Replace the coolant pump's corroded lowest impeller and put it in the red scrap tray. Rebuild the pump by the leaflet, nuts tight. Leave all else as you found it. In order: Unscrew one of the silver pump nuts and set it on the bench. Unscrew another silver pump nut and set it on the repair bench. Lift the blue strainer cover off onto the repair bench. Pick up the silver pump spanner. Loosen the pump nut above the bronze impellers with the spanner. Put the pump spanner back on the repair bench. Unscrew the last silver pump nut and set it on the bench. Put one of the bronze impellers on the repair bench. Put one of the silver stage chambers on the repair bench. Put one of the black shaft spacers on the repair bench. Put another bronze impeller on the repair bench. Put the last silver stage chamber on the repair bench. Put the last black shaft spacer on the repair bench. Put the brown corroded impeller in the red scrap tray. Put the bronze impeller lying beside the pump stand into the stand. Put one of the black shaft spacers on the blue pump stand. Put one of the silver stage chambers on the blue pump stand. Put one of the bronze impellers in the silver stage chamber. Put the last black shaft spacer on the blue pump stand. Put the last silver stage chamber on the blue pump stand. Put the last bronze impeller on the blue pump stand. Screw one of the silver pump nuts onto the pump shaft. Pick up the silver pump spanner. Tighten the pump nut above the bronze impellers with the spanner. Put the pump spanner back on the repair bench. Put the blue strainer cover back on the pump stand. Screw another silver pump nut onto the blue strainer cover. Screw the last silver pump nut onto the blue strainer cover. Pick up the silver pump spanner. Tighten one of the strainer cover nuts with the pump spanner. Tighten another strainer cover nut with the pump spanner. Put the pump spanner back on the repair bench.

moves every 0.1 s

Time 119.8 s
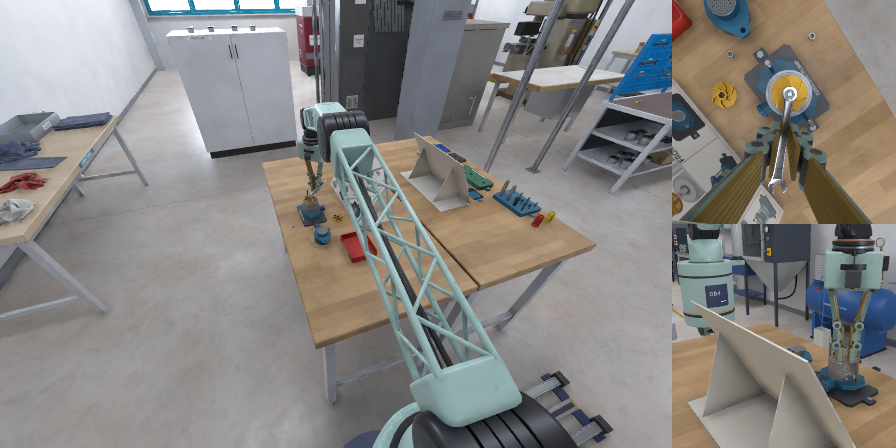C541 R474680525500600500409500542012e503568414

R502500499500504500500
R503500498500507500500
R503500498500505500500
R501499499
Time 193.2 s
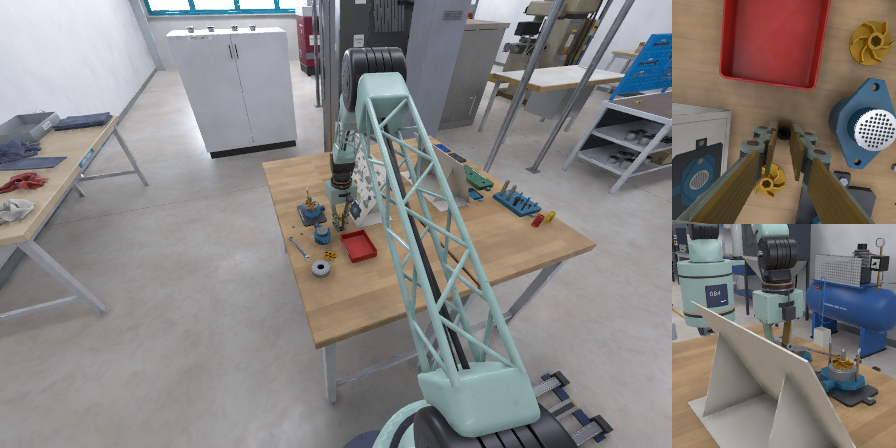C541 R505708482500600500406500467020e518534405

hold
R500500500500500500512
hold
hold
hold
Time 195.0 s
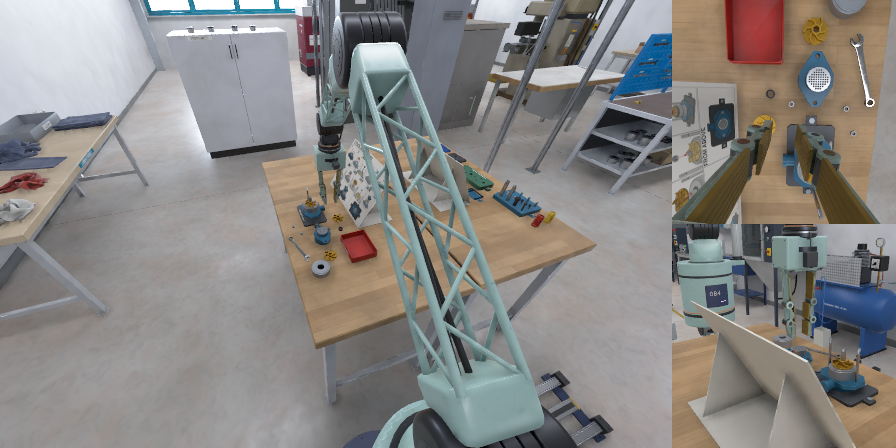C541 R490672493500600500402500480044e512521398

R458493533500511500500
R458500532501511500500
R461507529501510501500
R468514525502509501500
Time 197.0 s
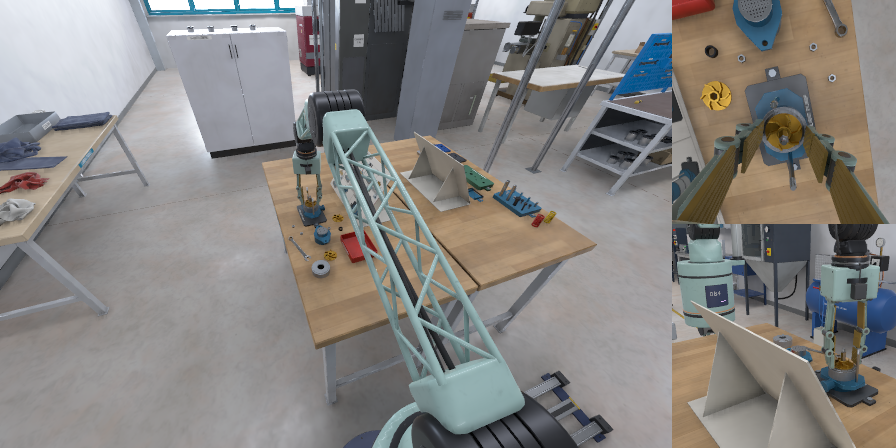C541 R467689511500600500400500502064e498555409

R500500500500500500479
hold
R500500500
hold
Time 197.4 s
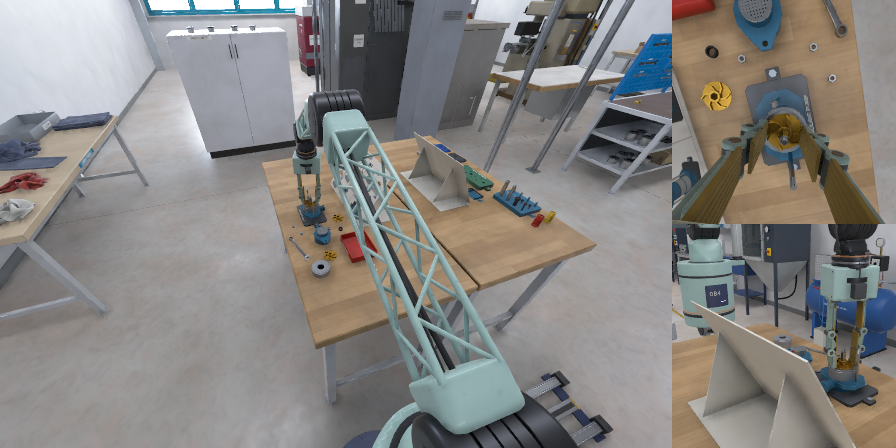C541 R467689511500600500400500502049e498555409

hold
hold
R500501500500500500491
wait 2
R500490500
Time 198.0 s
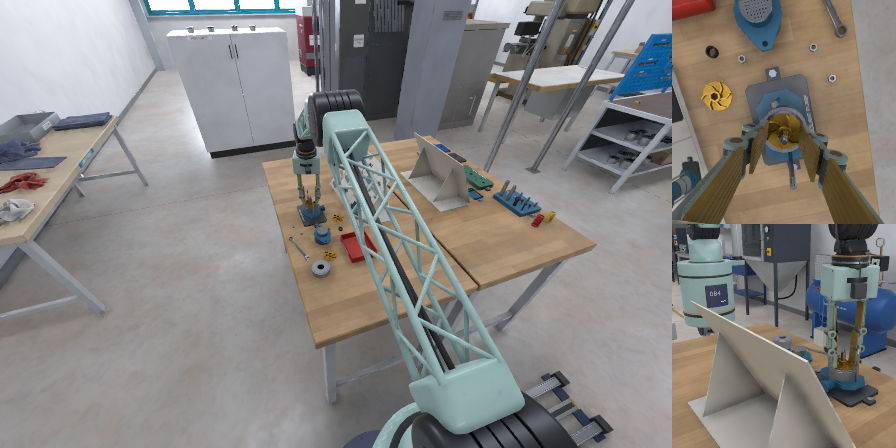C541 R467689511500600500400500502049e498555409

R500479500
R500467500
R500464500
R500469499
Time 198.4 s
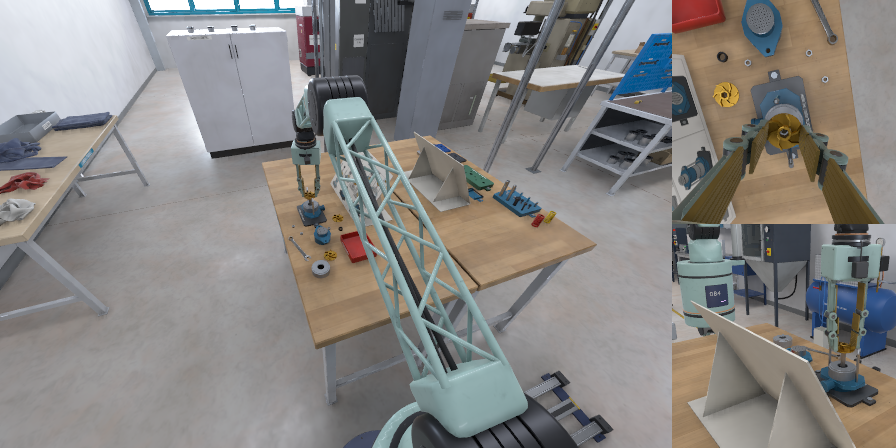C541 R467675511500600500400500502049e499547406

R503477499
R512486496
R522490491
R532492486
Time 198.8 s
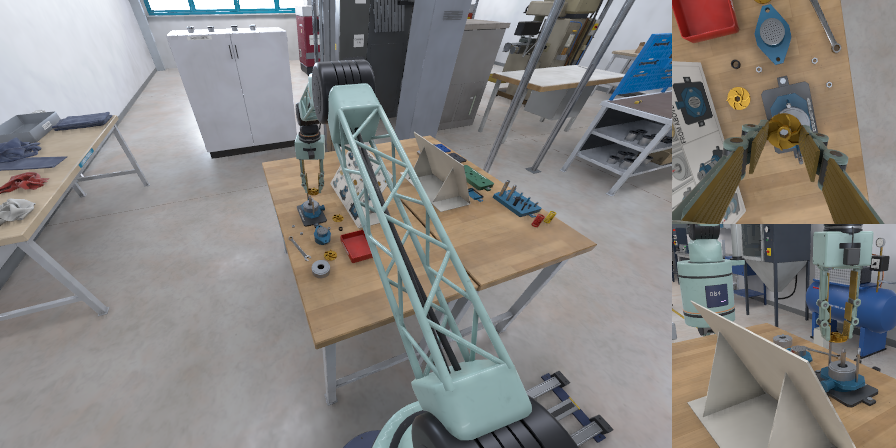C541 R474670508500600500400500502049e502540404

R539494482
R544496480
R547497480
R548498479
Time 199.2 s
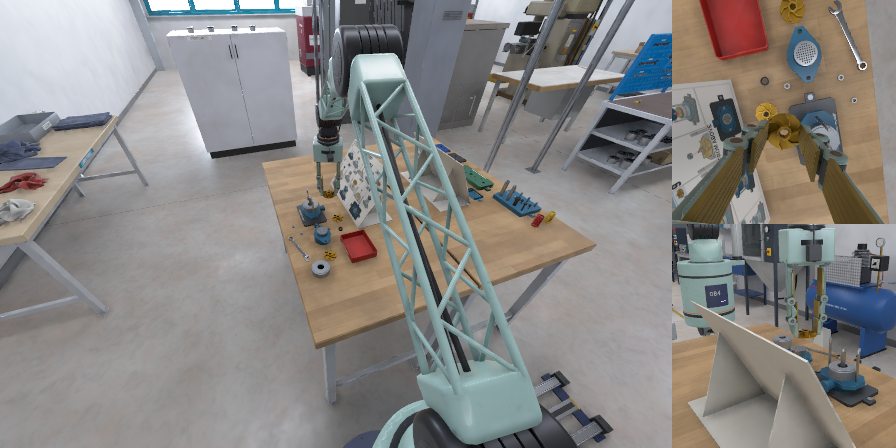C541 R494668500499600501400499502049e513525400

R548499479
R548499480
R547501479
R548504479
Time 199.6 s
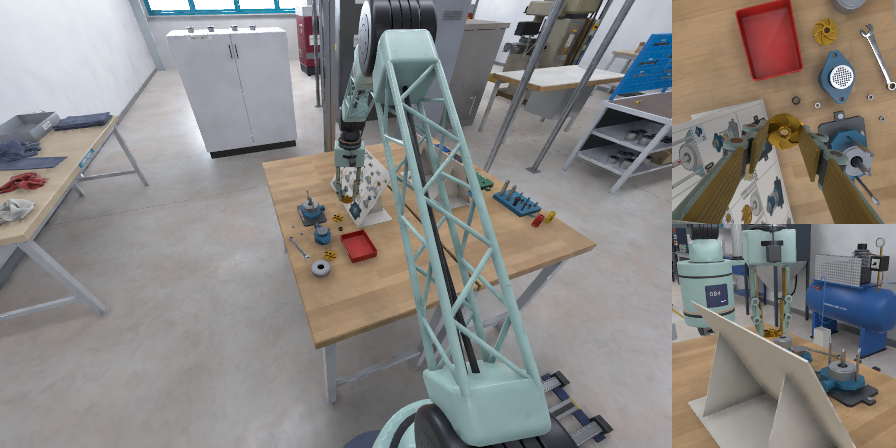C541 R514669490499600501400499502049e525515396

R548506480
R547508480
R546511480
R545515480
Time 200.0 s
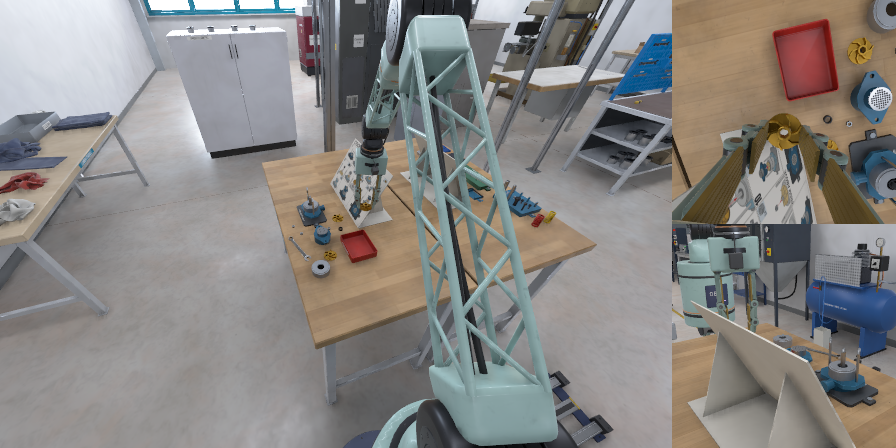C541 R535673481499600500400499502049e537510394

R543520481
R540526482
R537530484
R530537487
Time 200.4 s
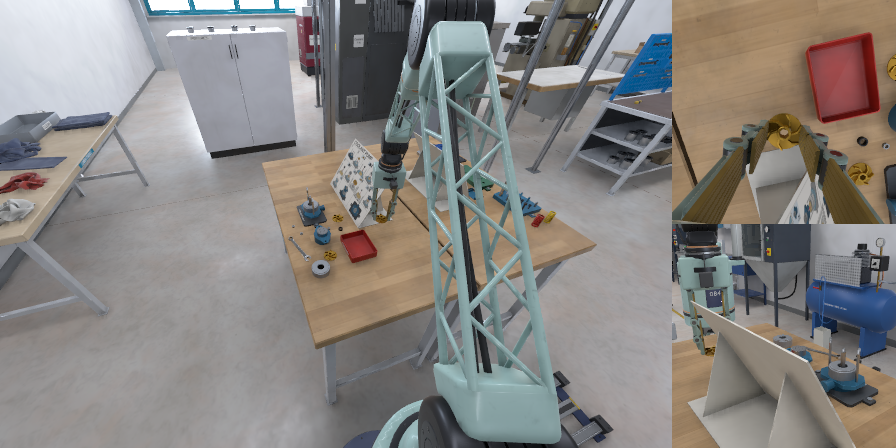C541 R550684474499600500400499502049e548512395

R524542489
R515543493
R508537496
R503527499
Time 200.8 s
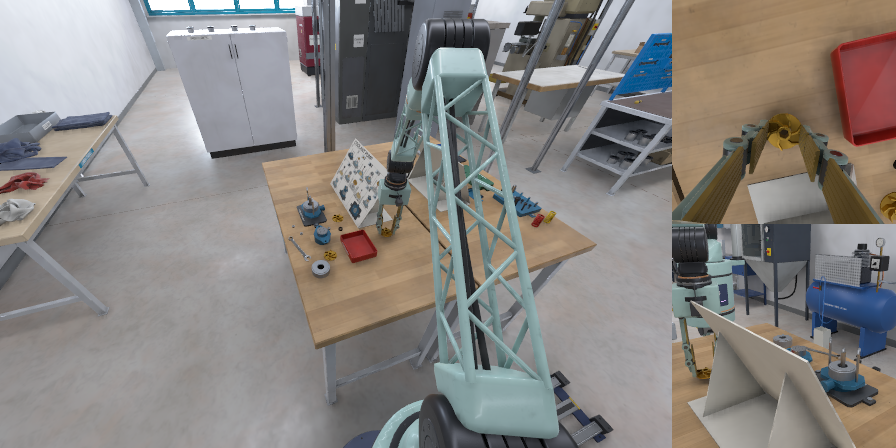C541 R558703471499600499400499502049e554523401

R500517499
R499507500
hold
hold
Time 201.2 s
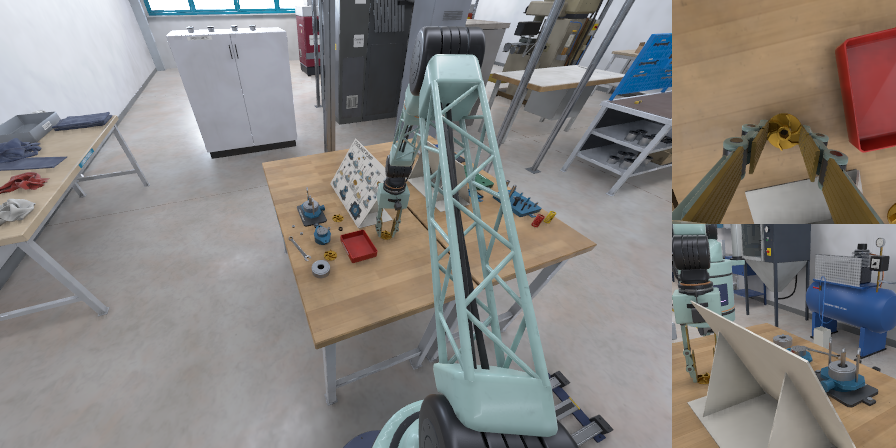C541 R558706471500600500400500502049e553526403

hold
R500500500500501500513
hold
hold
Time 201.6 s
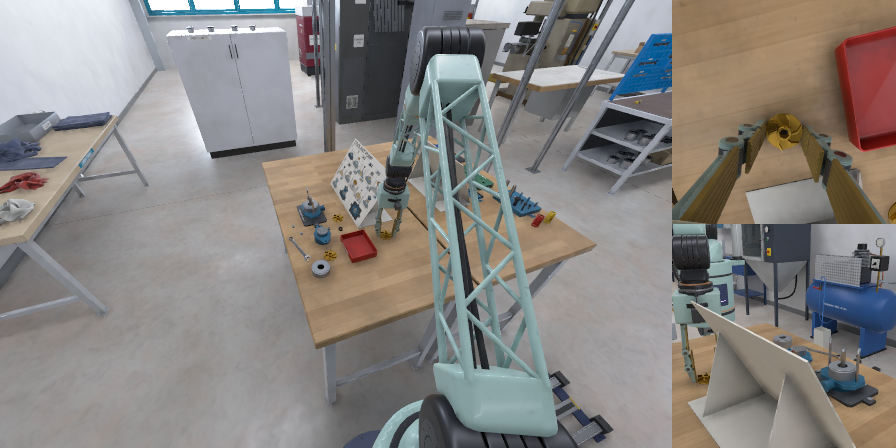C541 R558706471500600500400500503062e553526403

hold
R500495500
R500485500
R497472501500499500500
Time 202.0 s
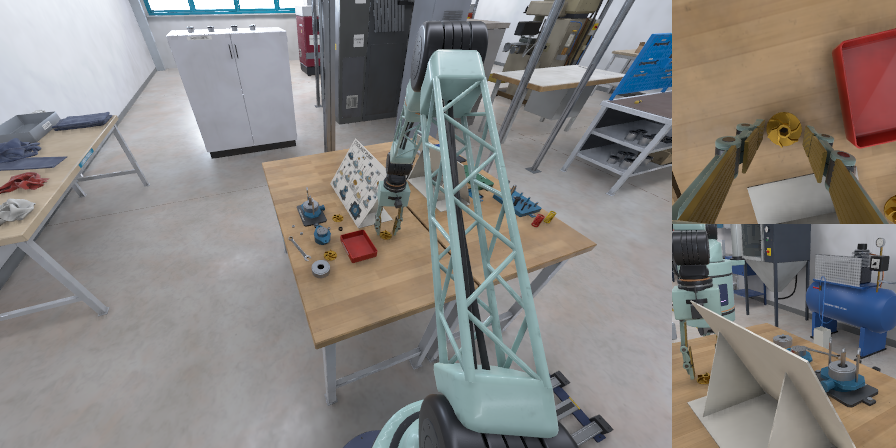C541 R558702471500600500400500503062e553523402

R491460504
R483456507500498500500
R476457511499497500500
R469463514499496500500
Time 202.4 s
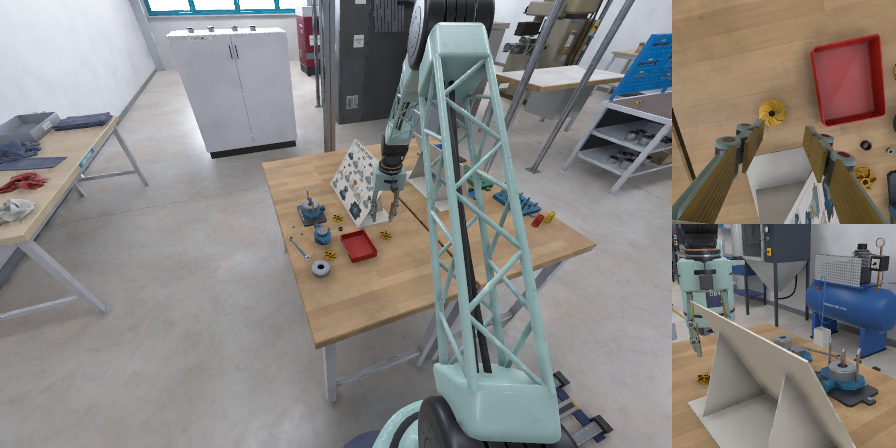C541 R550683475500600501400500499062e548512395

R462470517499496500500
R458476518499496500528
R456481520500495501500
R455486521500494501500
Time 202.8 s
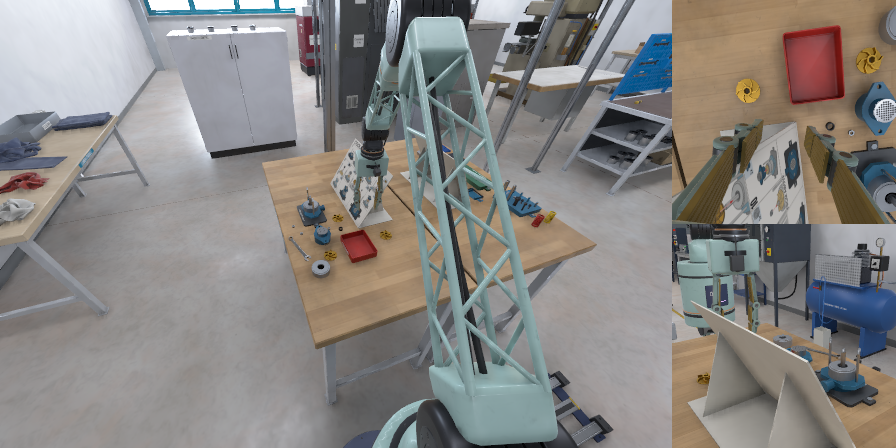C541 R532673483500600500400500492073e537510394

R453489521500494501500
R452492521500495501500
R453495521501495501500
R453497521501494501500
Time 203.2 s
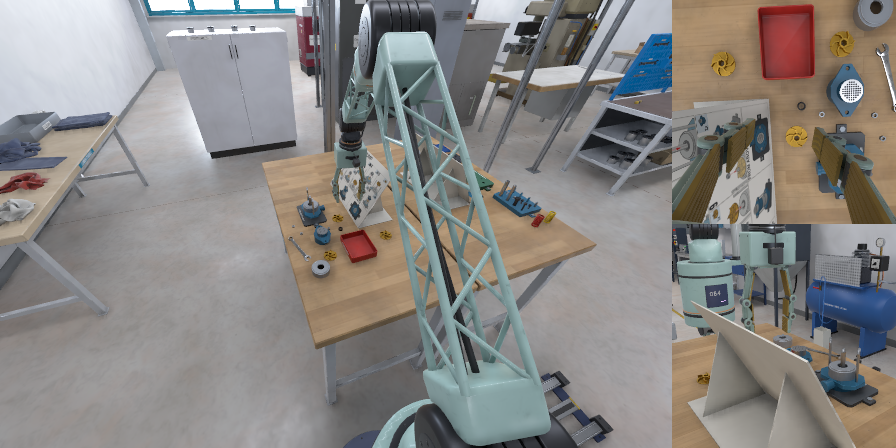C541 R511670492500600499401500484090e525516397

R452498521501494501500
R452500521501495501500
R452501521501495501500
R452503521501494501500
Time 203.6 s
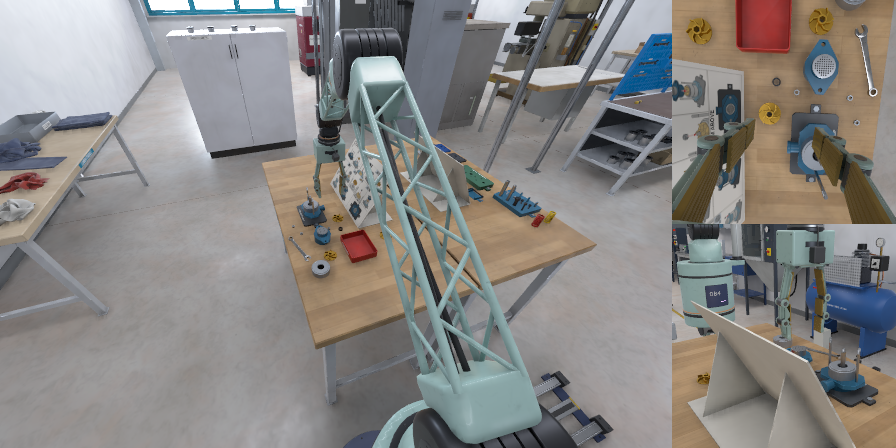C541 R490669501501600499403500476090e513526400

R452503521501494501500
R455505520501495501500
R458508519502495501500
R467512515502496501500
